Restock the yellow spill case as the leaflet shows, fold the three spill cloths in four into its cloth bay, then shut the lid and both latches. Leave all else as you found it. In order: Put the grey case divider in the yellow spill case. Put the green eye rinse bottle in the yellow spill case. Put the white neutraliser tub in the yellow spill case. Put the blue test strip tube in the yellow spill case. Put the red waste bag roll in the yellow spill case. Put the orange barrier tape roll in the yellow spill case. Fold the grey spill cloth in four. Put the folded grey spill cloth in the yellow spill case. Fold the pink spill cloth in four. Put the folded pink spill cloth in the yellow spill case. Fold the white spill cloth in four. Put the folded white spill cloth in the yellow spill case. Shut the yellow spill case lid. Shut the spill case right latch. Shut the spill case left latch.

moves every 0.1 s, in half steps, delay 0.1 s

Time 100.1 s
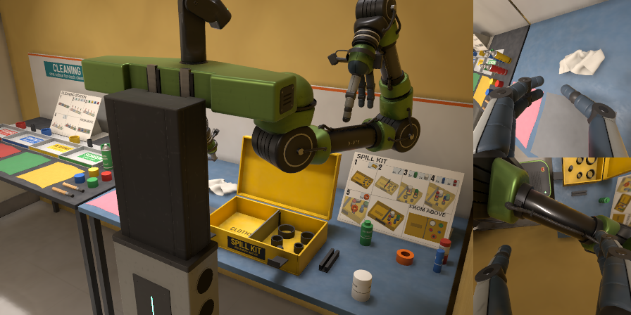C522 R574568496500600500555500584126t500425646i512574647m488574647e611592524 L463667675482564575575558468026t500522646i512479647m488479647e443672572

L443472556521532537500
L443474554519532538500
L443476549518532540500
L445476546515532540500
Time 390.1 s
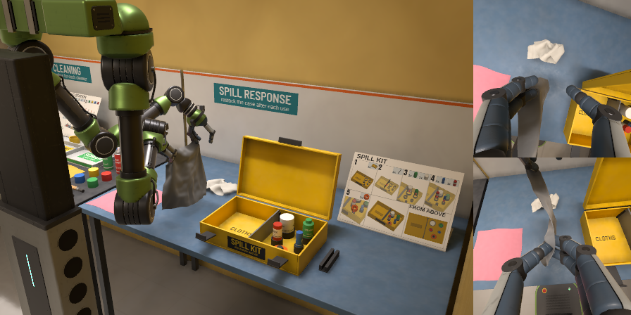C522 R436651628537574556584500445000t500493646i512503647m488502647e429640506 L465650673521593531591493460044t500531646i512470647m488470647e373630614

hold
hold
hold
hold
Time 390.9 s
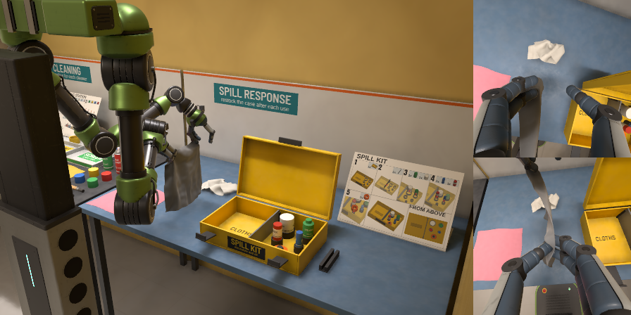C522 R436651628537574556584500445000t500493646i512503647m488502647e428640506 L464650674521593531591493460044t500531646i512470647m488470647e372631614

R504480500498502503500 L432492521503506495500
R509472501497504505500 L412490527505510492500
R512466503498504506500 L395492528508512491500
R515460510498506506500 L387496518515514488500
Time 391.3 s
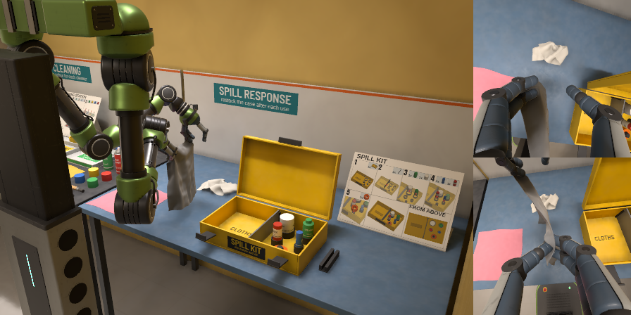C522 R437648628536575555583501444000t500493646i512503647m488501647e428641509 L454649677525591533589491456044t500531646i512470647m488470647e364634613

R516456515497506508500 L385504503520516487500
R518452523497508508500 L387514481527518487500
R522448528498510511500 L389522466532520487500
R524446534498512511500 L391526452535520486500
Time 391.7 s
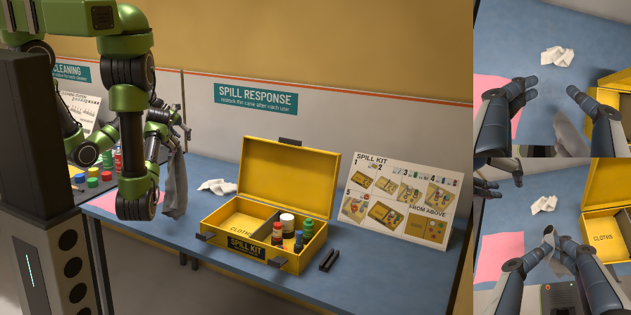C522 R440642631535577553581504441000t500493646i512503647m488501647e428642518 L437650678534585539584490447044t500531646i512470647m488470647e350640603

R524444537498512511500 L392528446537520486500
R523444538498512511500 L395530441538520484500
R525446539498512511500 L403530436540520482500
R525450542498512511500 L415530428539518480500
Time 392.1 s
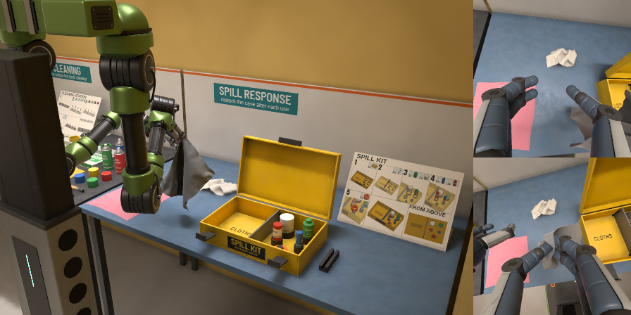C522 R443633637533580550577508436000t500493646i512503647m488501647e429642531 L421654670546573551577495437044t500531646i512470647m488470647e334642583

R526454545500512512500 L428528419538516477500
R526460549500514512500 L444528408536514473500
R526464552500514512500 L456526401535512470500
R525468551500514512500 L466524403531510470500
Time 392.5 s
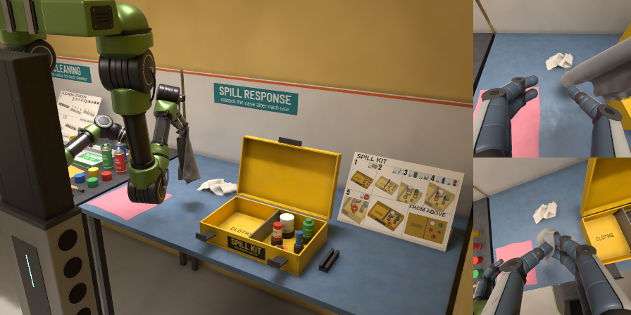C522 R448627644532582547572512431000t500493646i512503647m488501647e432640544 L410658658559555559571499430044t500531646i512470647m488470647e321637561

R523472545501512510500 L470520413527510472500
R518480535500510507500 L477516431521508478500
R513484525501508506500 L484512450516506486500
L490506470510502492500
